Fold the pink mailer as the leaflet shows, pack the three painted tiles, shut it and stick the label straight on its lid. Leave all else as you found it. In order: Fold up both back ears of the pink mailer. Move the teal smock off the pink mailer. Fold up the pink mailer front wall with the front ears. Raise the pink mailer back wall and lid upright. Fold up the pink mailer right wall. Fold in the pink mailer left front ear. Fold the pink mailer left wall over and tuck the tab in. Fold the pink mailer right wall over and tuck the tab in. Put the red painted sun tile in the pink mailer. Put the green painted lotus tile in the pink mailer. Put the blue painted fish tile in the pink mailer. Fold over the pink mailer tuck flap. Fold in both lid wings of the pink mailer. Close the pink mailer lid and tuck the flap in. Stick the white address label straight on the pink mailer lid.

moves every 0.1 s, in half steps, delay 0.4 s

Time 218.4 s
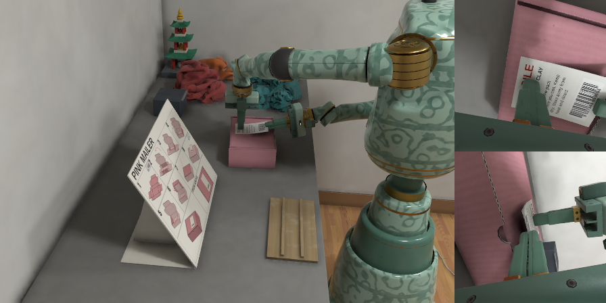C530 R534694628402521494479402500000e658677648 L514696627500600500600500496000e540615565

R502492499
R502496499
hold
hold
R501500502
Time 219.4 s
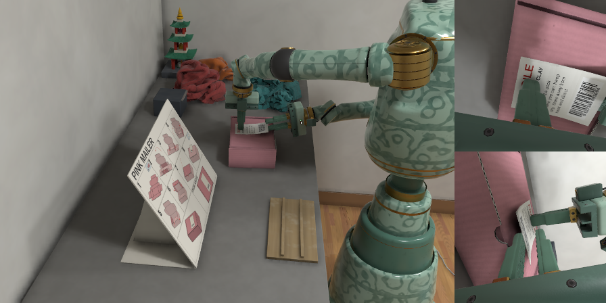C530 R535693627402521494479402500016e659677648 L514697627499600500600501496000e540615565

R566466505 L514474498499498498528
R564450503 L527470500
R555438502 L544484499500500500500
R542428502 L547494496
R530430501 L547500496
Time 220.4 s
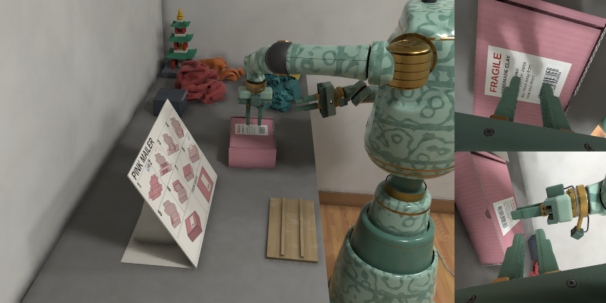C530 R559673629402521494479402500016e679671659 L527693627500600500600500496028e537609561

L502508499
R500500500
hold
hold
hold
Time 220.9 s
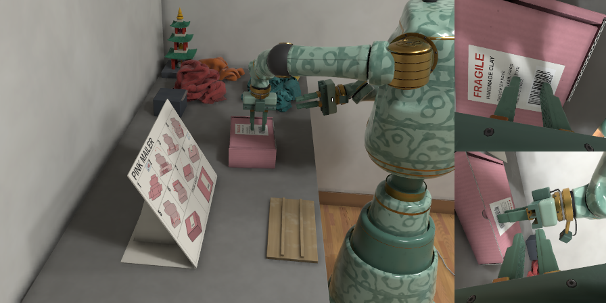C530 R559673629402521494479402500016e679671659 L529697627499600500600501497028e538611562

R498500501
hold
R498500501
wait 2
R500500500500500500540 L502468499
R500500500500500500540 L502430493499500498532
R500498500500500500540 L502414474
R501498497500500500514 L509424453e475432447
L512436436
R500500500 L512446423
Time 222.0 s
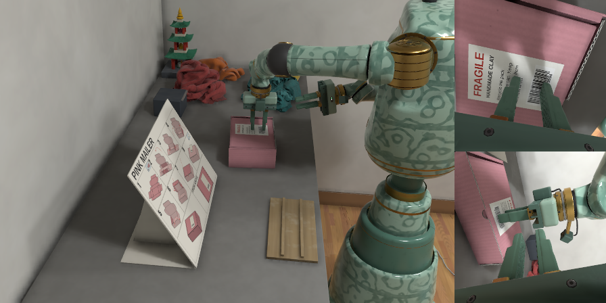C530 R558673629402521494479402500046e679671659 L529690626500600500600500497034e536606560

L513452419
L513454419
L513452419
L514456424
L509472453
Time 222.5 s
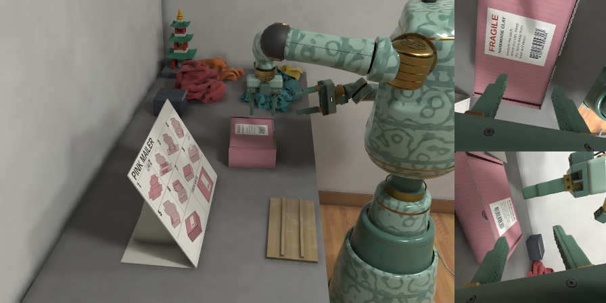C530 R558673629402521494479402500060e679671659 L531674611500600501600501497060e530590542

L503490482
hold
hold
hold
hold
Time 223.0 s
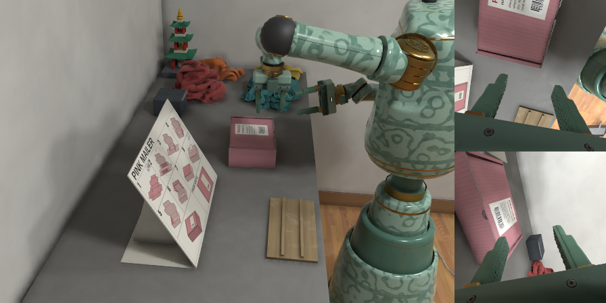C530 R559673629402521494479402500060e679671659 L534665594500600501600500497060e529583526

R501500497
hold
hold
R502498499
hold
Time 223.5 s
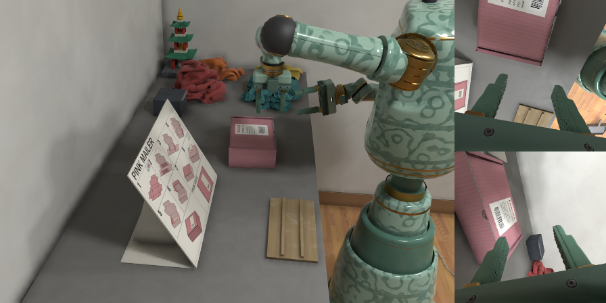C530 R559673629402521494479402500060e679671659 L534665594500600500600500497060e529583527

hold
hold
hold
hold
hold
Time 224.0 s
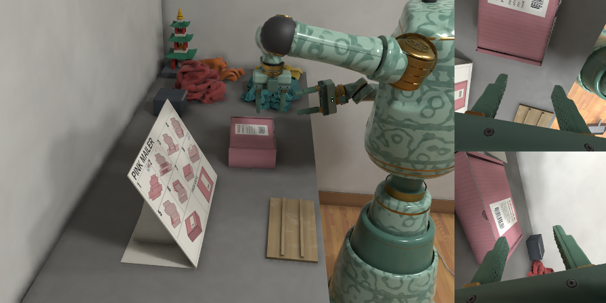C530 R559673629402521494479402500060e679671659 L534665594500600500600500497060e529583527

hold
hold
hold
hold
hold
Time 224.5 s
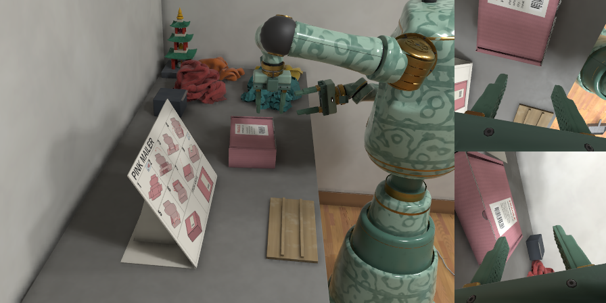C530 R559673629402521494479402500060e679671659 L534665594500600500600500497060e529583527

done
